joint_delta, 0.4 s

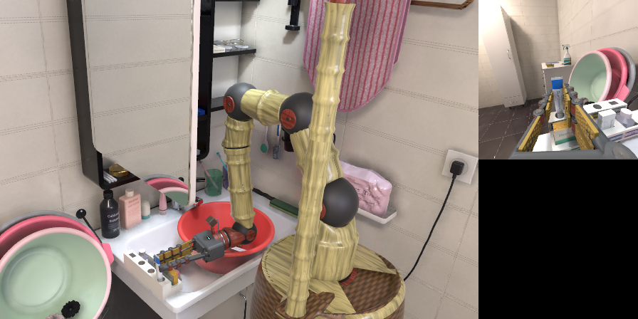R joints 5 34 52 107 98 87 -11, 394 247 195, 21 97 -8, 98 -21 -3, 21. Torso joints 264. Camera -426 836 971, 63 -67 -40, -71 -70 6

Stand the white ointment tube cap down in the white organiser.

R503513503489498500495494
